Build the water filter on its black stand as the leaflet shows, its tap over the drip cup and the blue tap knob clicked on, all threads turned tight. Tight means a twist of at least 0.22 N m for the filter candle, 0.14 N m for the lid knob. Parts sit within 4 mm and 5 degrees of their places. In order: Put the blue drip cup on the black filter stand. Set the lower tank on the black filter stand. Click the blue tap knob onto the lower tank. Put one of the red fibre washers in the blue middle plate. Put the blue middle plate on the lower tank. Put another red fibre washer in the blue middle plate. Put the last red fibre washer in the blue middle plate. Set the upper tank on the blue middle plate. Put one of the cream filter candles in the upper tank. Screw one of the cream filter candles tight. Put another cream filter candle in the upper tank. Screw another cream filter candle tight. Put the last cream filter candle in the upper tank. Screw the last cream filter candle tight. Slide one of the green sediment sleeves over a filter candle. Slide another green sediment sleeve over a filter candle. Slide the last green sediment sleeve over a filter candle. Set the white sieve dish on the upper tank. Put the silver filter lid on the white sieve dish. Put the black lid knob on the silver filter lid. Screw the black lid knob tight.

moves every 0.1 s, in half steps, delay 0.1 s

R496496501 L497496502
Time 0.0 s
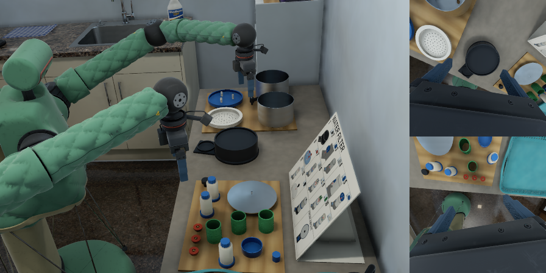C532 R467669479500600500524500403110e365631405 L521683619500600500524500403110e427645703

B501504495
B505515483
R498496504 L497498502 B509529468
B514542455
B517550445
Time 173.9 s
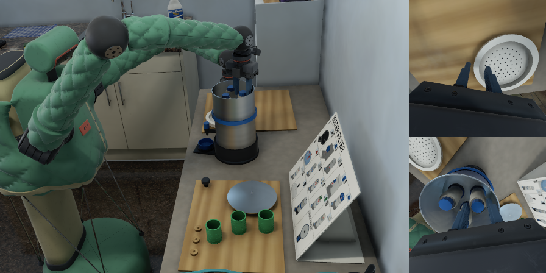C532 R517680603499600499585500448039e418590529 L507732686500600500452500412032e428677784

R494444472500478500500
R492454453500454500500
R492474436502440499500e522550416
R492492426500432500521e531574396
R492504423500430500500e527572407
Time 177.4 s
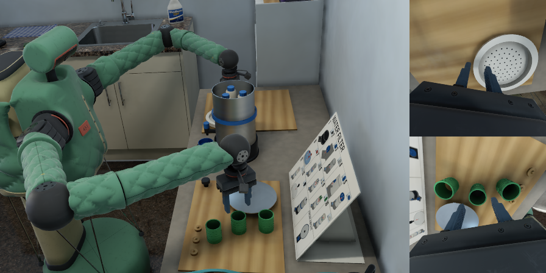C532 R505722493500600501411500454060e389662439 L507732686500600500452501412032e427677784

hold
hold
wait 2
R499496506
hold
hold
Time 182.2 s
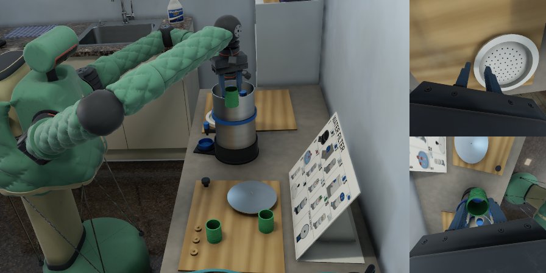C532 R506659573500600499405500469047e419622480 L507732686500600500452500412032e427677784

R498482620500506500500e552476591
R498496620500506500500e551484594
R498500617502506499500e550490593
R497514602502506499500e544500582
R498524580502504499500e540506565
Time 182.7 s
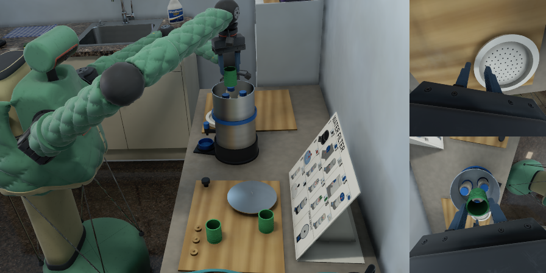C532 R506657606500600499403500474047e429614503 L507732686500600500452500412032e428677784

R499522548
R497510522502502499500
R496502505
hold
hold
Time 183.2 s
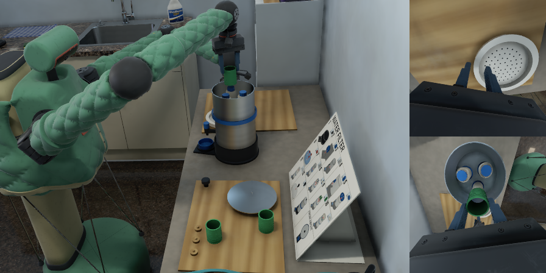C532 R506661616501600500403500477047e434614511 L507732686500600500452500412032e428677784

hold
hold
hold
R496496495
R497496492
R498498494
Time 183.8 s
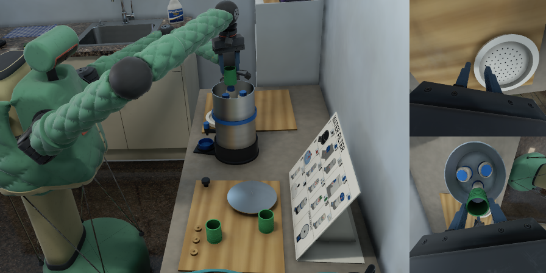C532 R506661616501600500403500477047e434614511 L507732686500600500452500412032e428677784

hold
hold
hold
R496516498
R496536498501500502500
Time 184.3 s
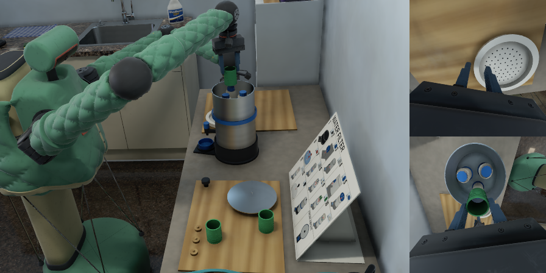C532 R507661615501600500403501477047e434614511 L507732686500600500452500412032e428677784

R498542497
R498536497
R496532498e515516506
R496530498
R497530500
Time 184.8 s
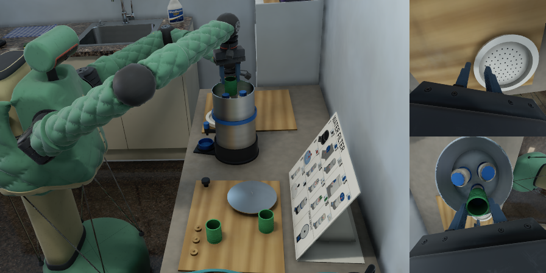C532 R506673615500600500403500477047e436618509 L507732686500600500452500412032e428677784

R499534498
R499532496
R498532497
R496528498
R496524498
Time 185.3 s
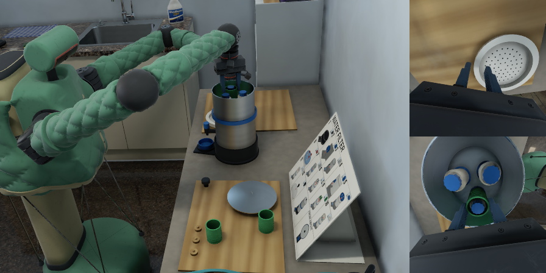C532 R506682615500600500403500477047e438622508 L507732686500600500452500412032e428677784

R499512498
hold
hold
hold
R496498498500500500510
R496498498500500500509
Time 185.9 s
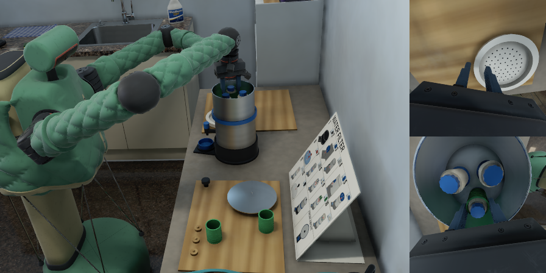C532 R506685615500600500403500477047e439623508 L507732686500600500452500412032e428677784

hold
hold
R498480497
R499452498e498488517
R501428482e490480507
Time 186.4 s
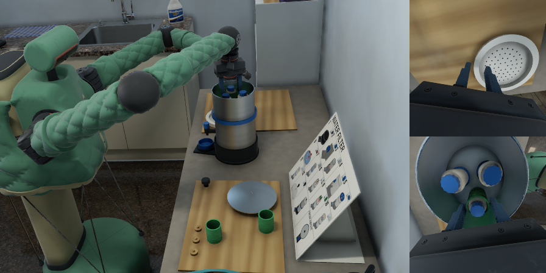C532 R507680615500600500403500477056e437622508 L507732686500600500452500412032e428677784

R504418449500496500500e484486485
R511434412500494500500e480500460
R516470385500494500500e480520440
R521494371500494500504e481532432
R521506366500492500500e478534431
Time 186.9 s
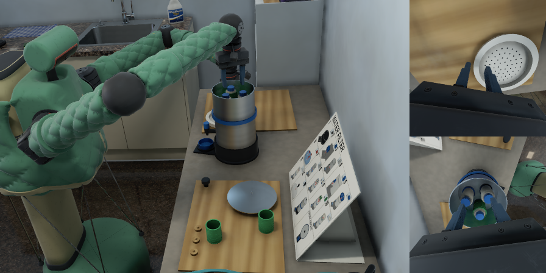C532 R510668592500600500404500472056e429621494 L507732686500600500452500412032e428677784

R519516373500492500500
R517532377499492498500
R516548382499492498500e485550441
R517562384500492500500e485552444
R517568387500492500500e486554448
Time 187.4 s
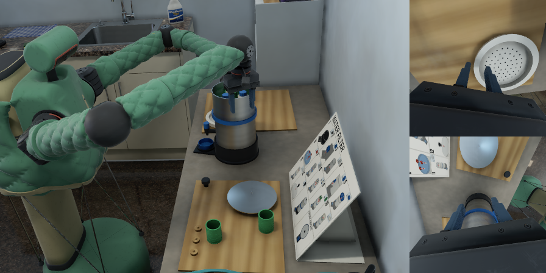C532 R515677562500600500406500465060e422630478 L507732686500600500452500412032e427677784

R515568391499492498500e487554452
R517570390499494498500e486554455
R516568392500494500500e488552461
R515568391500492500500e488552464
R517570390500492500500e487550467
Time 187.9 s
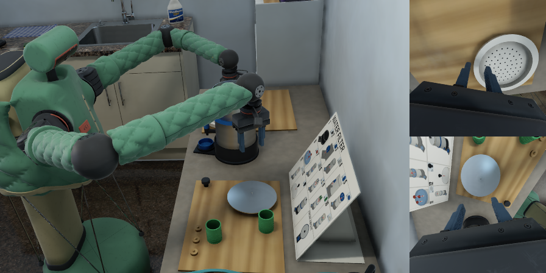C532 R521699529500600500409500458060e413646460 L507732686500600500452500412032e427677784

R517570390499492498500e488548471
R515570388499492498500e491548474
R515566394500494500500e494546479
R515562401500494500500e498542484
R512548420499494498500e504532492
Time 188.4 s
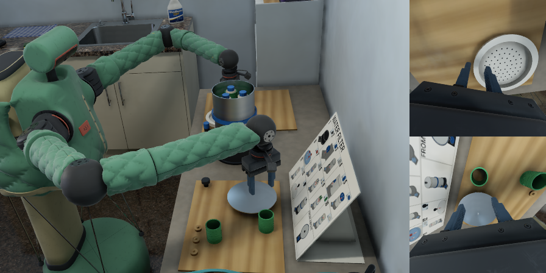C532 R525716502500600501412500453060e408655452 L507732686500600500452501412032e427677784

R505530451
R501514474
hold
hold
hold
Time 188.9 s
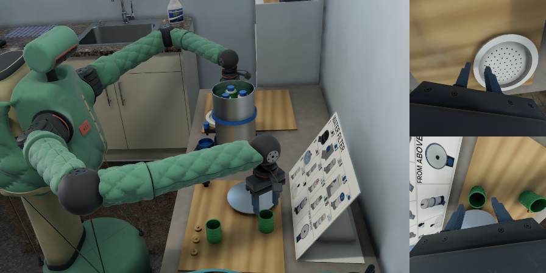C532 R526722492500600500413500451060e406660450 L507732686500600500452501412032e427677784

hold
hold
R498496504
R499496506
hold
hold
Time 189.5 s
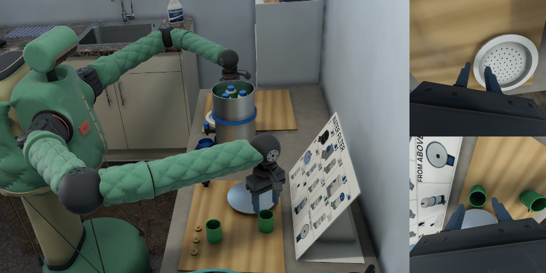C532 R527722493500600500413500451060e406660450 L507732686500600500452501412032e427677784

hold
R497514500
R497532502
R498536501
R498530501
R497526502
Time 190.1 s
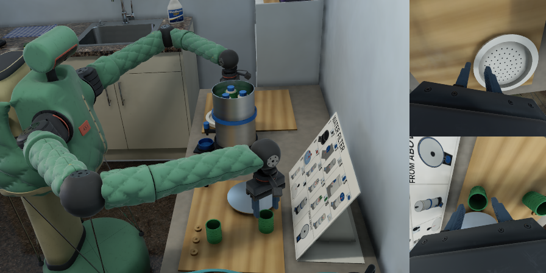C532 R527728493500600500413500451060e407662449 L507732686500600500452501412032e427677784

R497520502
R498510501500498500500
hold
hold
R497496500500500500483
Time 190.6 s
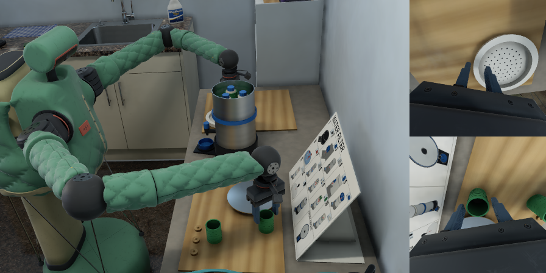C532 R526733493500600500413500450060e407664449 L507732686500600500452501412032e427677784

hold
hold
R498496501500500500493
hold
hold
R496470505
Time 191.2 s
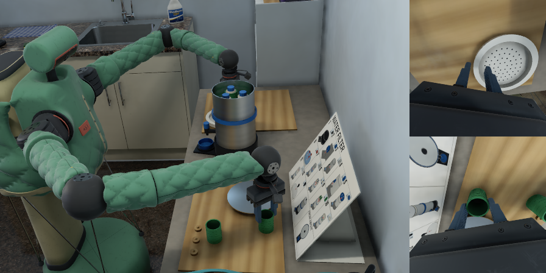C532 R526733493500600500413500450047e407664449 L507732686500600500452501412032e427677784

R495442514500498500500e514478515
R487424540500478500500e517470520
R481416567498458501500e520470523
R478414584498454501500e523468527
R477414593500456500500
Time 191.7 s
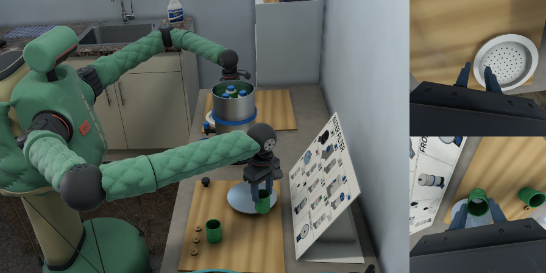C532 R524717503500600499425500434047e407658451 L507732686500600500452501412032e427677784

R476416594500456500500
R474418592500454500500
R476418591501454502500e532466539
R476416594501454502500e533460543
R476416591500454500500
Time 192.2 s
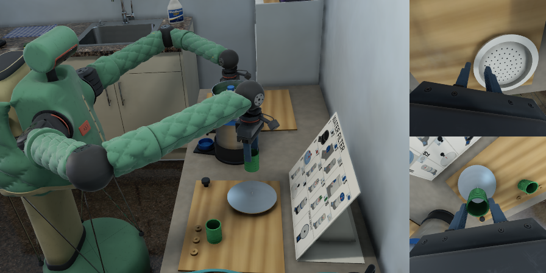C532 R518695529500600499459500409047e412648458 L507732686500600500452501412032e427677784

R474416592500452500500
R476420591500454500500
R476418591500454500500e537466552
R476418591501454502500e535462556
R475420589501454502500e538466559
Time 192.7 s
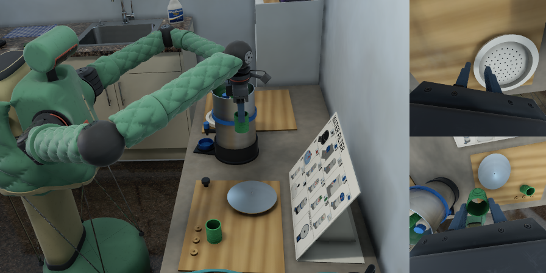C532 R512673554500600499503499400047e418638468 L507732686500600500452500412032e427677784

R474424592500454500500e537470562
R474430598500454500500e540474565
R471454605500452500500e545484566
R469478611500450500500e548492567
R471502607502454499500e548502564
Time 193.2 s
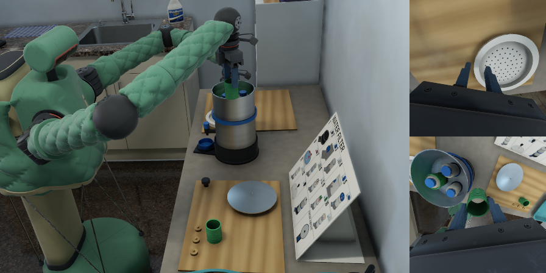C532 R506656581500600499546499411047e426628484 L507732686500600500452500412032e427677784

R476514594503462500500e544508557
R482514562501474502500
R488508534500486500500
R493502510502494499500
hold
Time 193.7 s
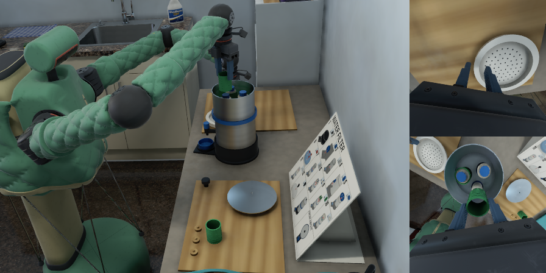C532 R501660600500600500567500426047e434628495 L507732686500600500452500412032e428677784

hold
hold
hold
hold
hold
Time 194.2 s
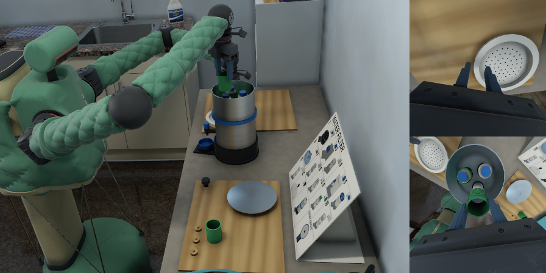C532 R501660600500600500568500426047e434628495 L507732686500600500452500412032e427677784

R496498495
hold
hold
hold
R499520498
R499540498
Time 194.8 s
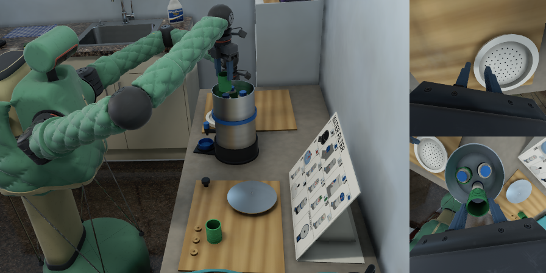C532 R501660600500600500568500426047e434628495 L507732686500600500452500412032e428677784

R499544496
R498540497e513520500
R496536498
R496532498
R498532497
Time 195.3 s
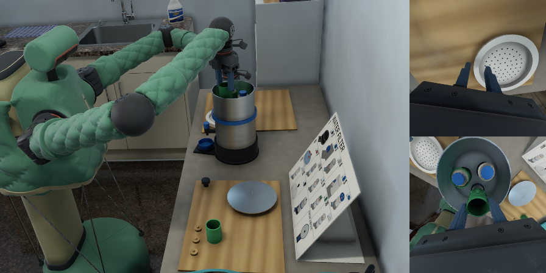C532 R501671600500600500568500426047e435633492 L507732686500600500452500412032e428677784

R499534498
R499534498
R498534497e511518504
R496530498
R496524498500500500500
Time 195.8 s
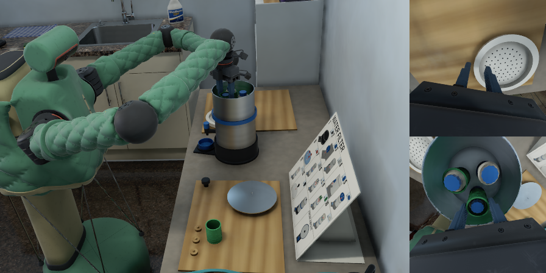C532 R501681600500600500568500426047e437637491 L507732686500600500452500412032e428677784

R497514500
R499502498
hold
hold
R499500498500500500510
R499500498500500500509
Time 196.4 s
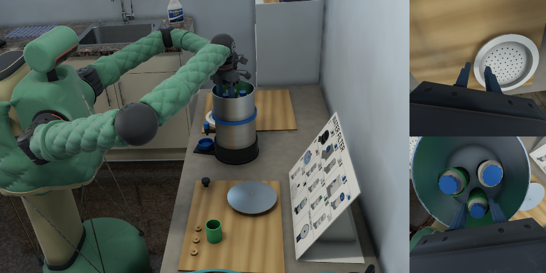C532 R501685600500600500568500426047e437639491 L507732686500600500452500412032e428677784

hold
R496496498
R496480498
R496454498
R498424497e498474517
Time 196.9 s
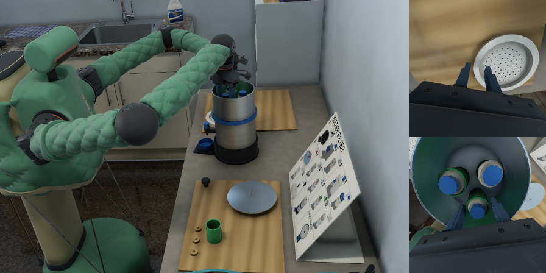C532 R501684600500600500568500426056e437638491 L507732686500600500452500412032e427677784

R496398495e494462522
R493398470500504500500e485468504
R488422428500508500500e470486467
R485462394500512500504e460508437
R483490378500514500500e454520427
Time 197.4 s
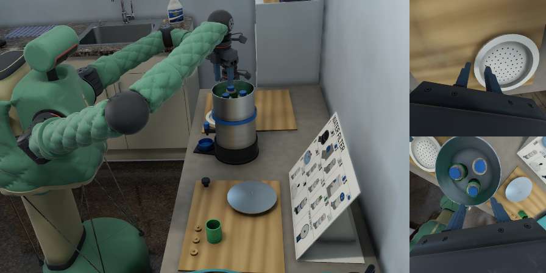C532 R500661590500600500565500424056e428630484 L507732686500600500452500412032e428677784

R481514376500516500500e452532421
R481532386500516500500e456540425
R482548390500516500500e456546428
R483562395500516500500e455552431
R484570396500516500500e456554435
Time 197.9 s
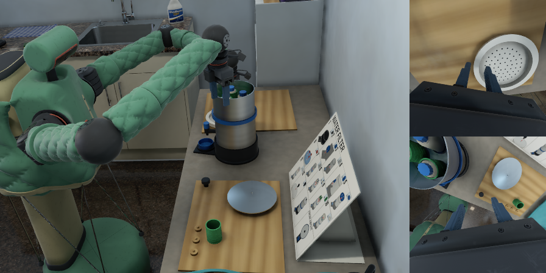C532 R495669559500600500553500415060e413640462 L507732686500600500452500412032e427677784

R484572396500514500500e453554438
R484570399500514500500e455556444
R485568401500516500500e454554449
R485570398498516501500e451550452
R485570401498514501500e452550456
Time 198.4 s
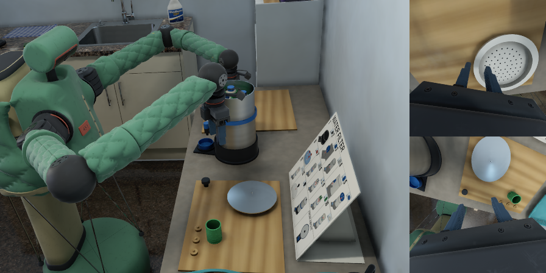C532 R492689531500600500540500408060e397654446 L507732686500600500452500412032e427677784

R484570399500514500500e451552459
R484570399500514500500e448550461
R484570399499516498500e449546466
R485570401499516498500e454542472
R484564406500514500500
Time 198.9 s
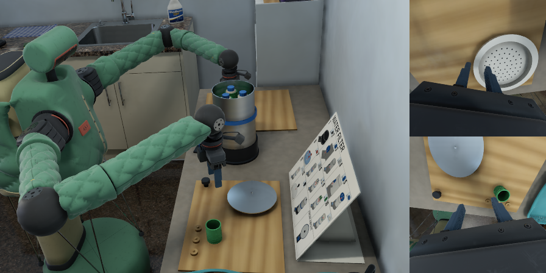C532 R488707506500600500528500404060e383665436 L507732686500600500452501412032e427677784

R485560414500512500500
R488548431500510500500
R493528458498506501500
R495510481497504500500
R499502496499502498500
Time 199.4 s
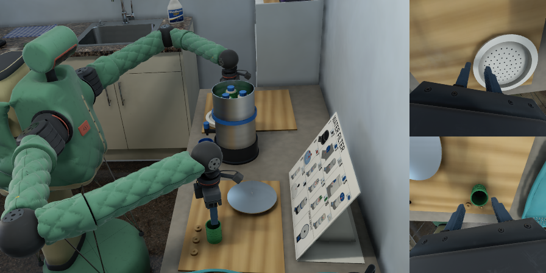C532 R485722485500600501518501402060e371674430 L507732686500600500452501412032e427677784

hold
R498496501
hold
hold
hold
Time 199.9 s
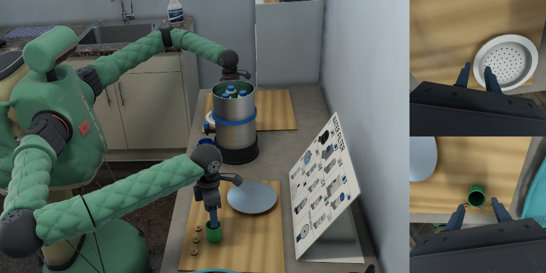C532 R485723484500600500517500401060e370674430 L507732686500600500452501412032e428677784

R499494506
R500494507
hold
hold
hold
R497514502 L497514502
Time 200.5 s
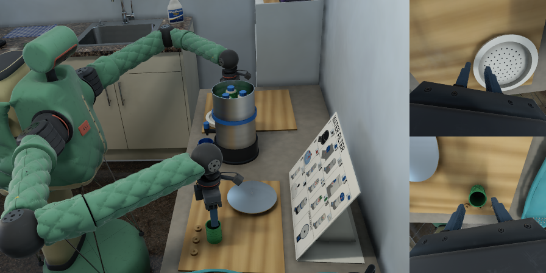C532 R485722485500600500517500401060e371674430 L507732686500600500452501412032e428677784

R497532502 L496530505
R497536502 L498536507
R498528501 L498530504
R498526501e514498505 L497526502
R497522502 L498518501
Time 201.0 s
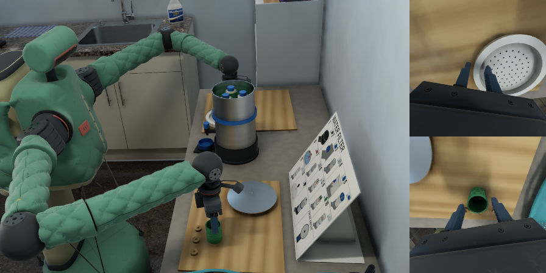C532 R485731485500600500517500401060e371676430 L507740686500600500452501412032e427680785

R497510502 L500510503
hold
hold
R498496501500500500483 L498498501498500501475
hold
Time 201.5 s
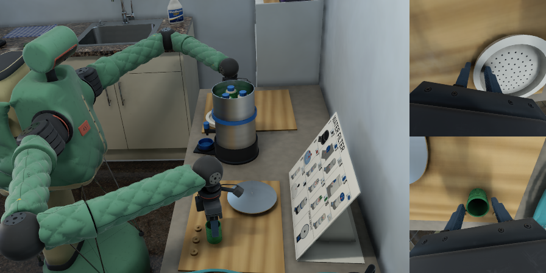C532 R485733485500600500517500401060e371676430 L507742686500600500452500412032e427681785

hold
R498496501498500501494
hold
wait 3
L497498502
L496498505
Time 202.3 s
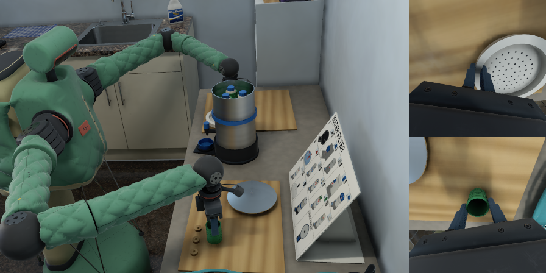C532 R485733485499600500517500401047e371676430 L507742686500600500452500412012e427681785

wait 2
L500498503
hold
R497494502
R500474513
R504448525502504499500
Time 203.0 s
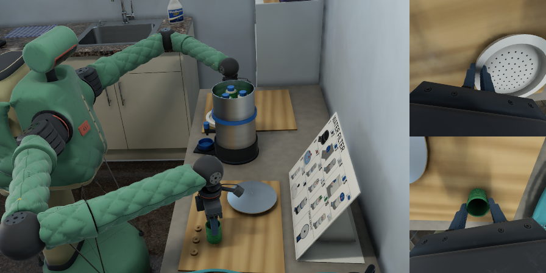C532 R485731486499600500517500401047e371676430 L507742687500600500452500412012e427682785

R513426553500508500500
R521414584500510500500
R525414599500510500500e579450538
R525414602500512500500e577446542
R525414602500514500500e579444548
